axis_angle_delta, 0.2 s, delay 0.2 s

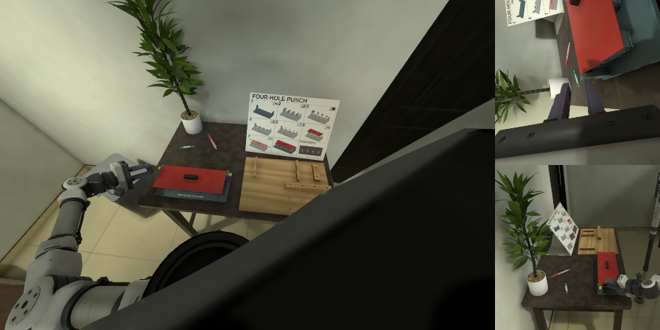R 807 148 108, 28 -87 -40, -41 27 -87, 24. Camera 235 -35 693, 53 -28 -80, -47 -88 0

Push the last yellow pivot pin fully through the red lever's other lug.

position: -2.6 0.6 4.5; rotation: 0.00 0.00 -1.00 0.5
